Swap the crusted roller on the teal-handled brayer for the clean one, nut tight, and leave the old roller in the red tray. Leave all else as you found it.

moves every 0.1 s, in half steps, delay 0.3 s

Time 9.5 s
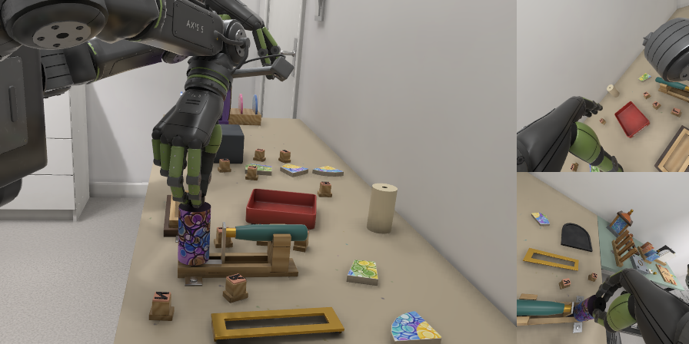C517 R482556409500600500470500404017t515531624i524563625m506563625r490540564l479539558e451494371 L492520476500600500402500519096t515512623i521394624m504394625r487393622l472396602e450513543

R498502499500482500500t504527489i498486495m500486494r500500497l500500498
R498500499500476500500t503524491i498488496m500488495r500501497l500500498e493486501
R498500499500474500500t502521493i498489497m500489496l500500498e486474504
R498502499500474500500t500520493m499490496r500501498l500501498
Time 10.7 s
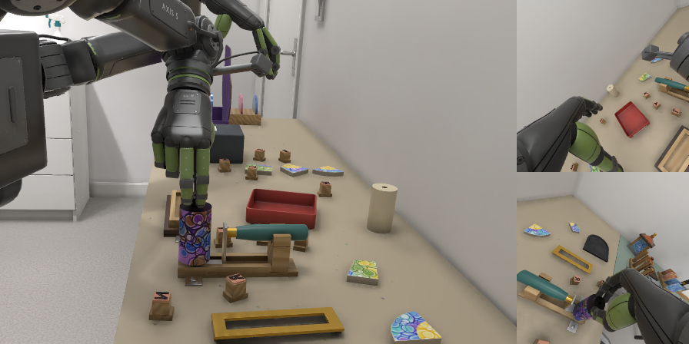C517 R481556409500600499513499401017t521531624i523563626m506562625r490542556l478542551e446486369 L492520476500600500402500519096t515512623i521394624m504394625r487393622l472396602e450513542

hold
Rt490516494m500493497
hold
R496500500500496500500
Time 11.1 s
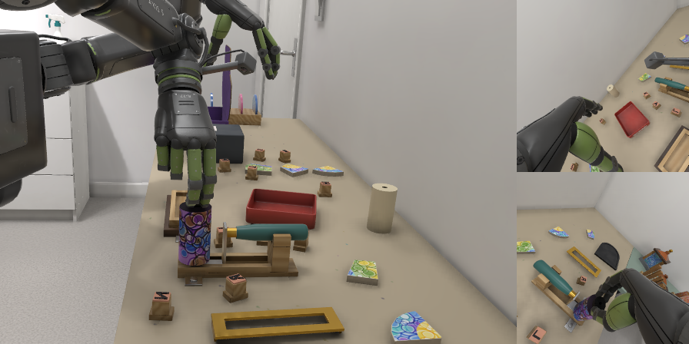C517 R482556409500600500532500405017t520531624i524563626m506562625r490543556l478542551e445484366 L492520475500600500402500519096t515512623i521394624m504394625r487393622l472396602e450513542

R496500500500488500500
R496500500502478501500t494517494m501490496
R496500498502474501500t498518494m500488495
R495500497500474500500t501518494m500487495
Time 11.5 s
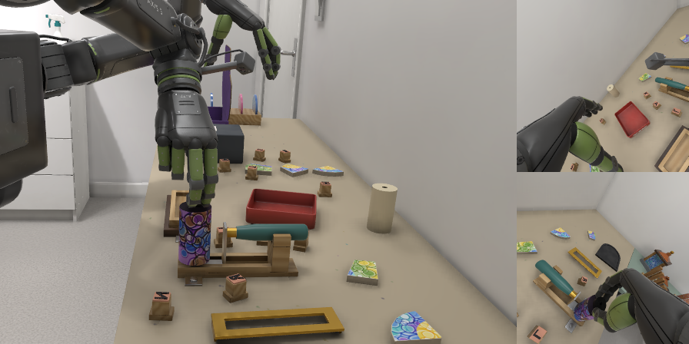C517 R482556409500600499534499406018t515531624i524562625m506564625r490543556l478542551e444484366 L492520476500600500402500519096t515512623i521394624m504394625r487393622l472396602e450513542

R495500497500484500500t503518494
R496500498
hold
hold
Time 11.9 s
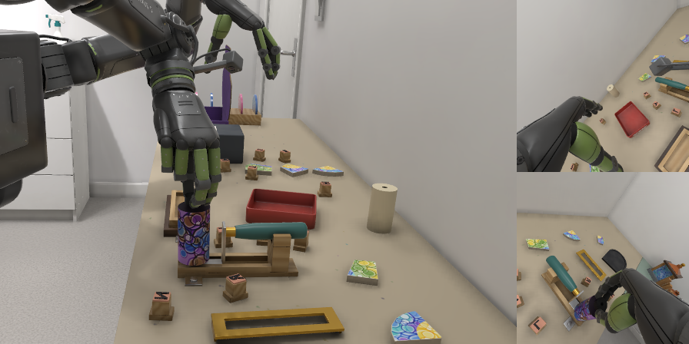C517 R482556409500600500551500414017t511531623i524560625m506565625r490543556l478542551e443484363 L492520475500600500402500519096t515512623i521394624m504394625r487393622l472396602e450513542

R496500498500472500500t504519494i498493497
R496502498500442500500
R495502497502416501500e478500431
R495500497502398501500t502521493i498491497
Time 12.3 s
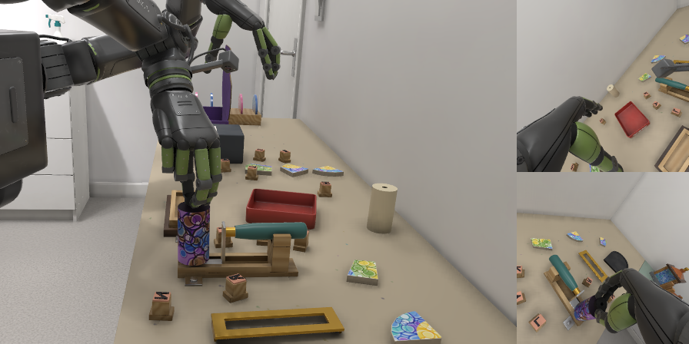C517 R482556409500600500553500415017t511531623i524561625m506565625r490543556l478542551e443484361 L492520476500600500402500519096t515512623i521394624m504394625r487393622l472396602e450513542

R495502497502390501500t501522492i498490497m499486495
R497502496502390501500t501523492e465538397
R497502496500394500500
R496502498501400498500t501522492
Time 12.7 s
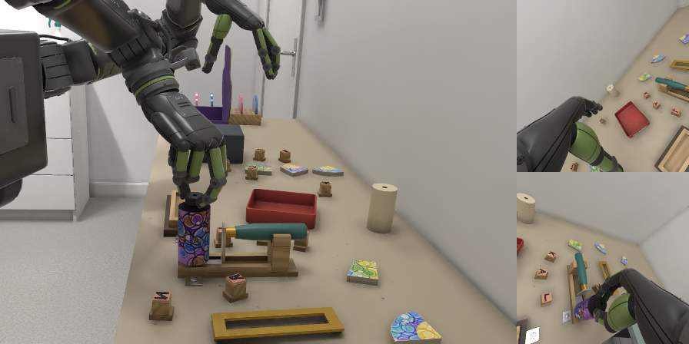C517 R481556409499600500594500465018t514531624i524561625m506564625r490543556l478542551e438486343 L492520475500600500402500519096t515512623i521394624m504394625r487393622l472396602e450513542

R496502498503408499500e474548438
R498502495502414501500t501521493m501487495
R500502496502418501500
R499502497503420499500e511574476
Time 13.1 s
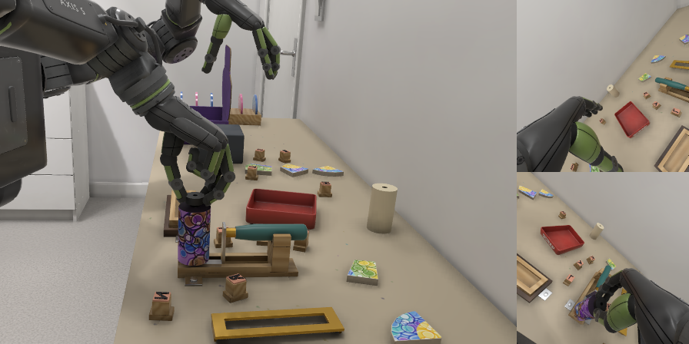C517 R481556409500600499592501539017t514531624i524561625m505564625r490543556l478542551e431495326 L492520475500600500402500519096t515512623i521394624m504394625r487393622l472396602e450513543

R499504497501418498500t501519494i498492497m499488496e523586487
R500504496500416500500t501518494m499489496
R502504496499408502500i498493497 L498498499
R501504498499402502500m500490496
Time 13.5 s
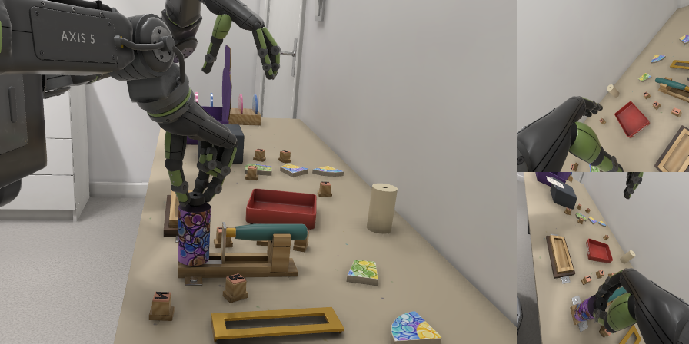C517 R481556409500600500553500585017t515530624i524561625m507564625r490543556l478542551e433509321 L492520475500600500402500519096t515512623i521394624m504394625r487393622l472396602e450513543

R500504500502394501500t499520493i498491497m500489496e553534558
R501504498502390501500t499522492i498489497m500488495
R501502498499388502500t499524491
R500504500499388502500i499488496m499487495e550504596
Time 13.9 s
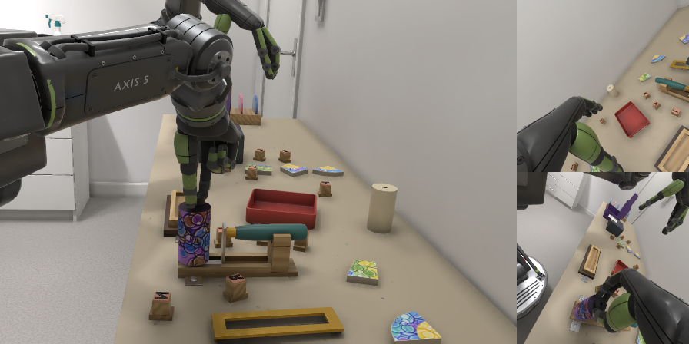C517 R481556408500600499487501599018t516530624i523562625m506563625r490543556l478542551e442519330 L492520475500600500402500519096t515512623i521394624m504394625r487393622l472396602e450513543

R500504500500388500500t498523492i499489496e542482598
R500502500498388499500t498522492m499488495e528456595
R500502500498392499500e518438592
R500502500497400501500t498520493i498491497e502418585
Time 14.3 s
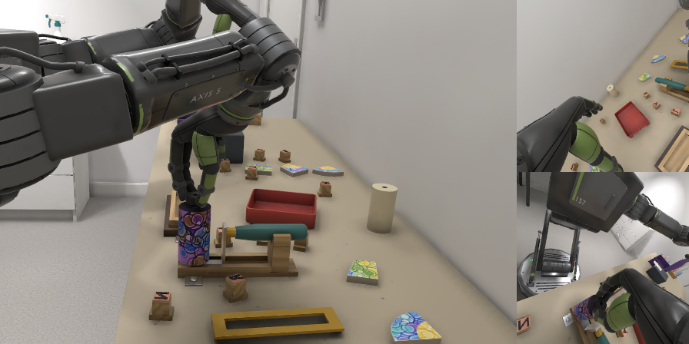C517 R482556408500600501418500557017t516531624i524562625m506564625r490543556l478542551e453519349 L492520475500600500402500519096t515512623i521394624m504394625r487393622l472396602e450513543

R499502497499432502500e495436559
hold
R500502496500494500500
hold
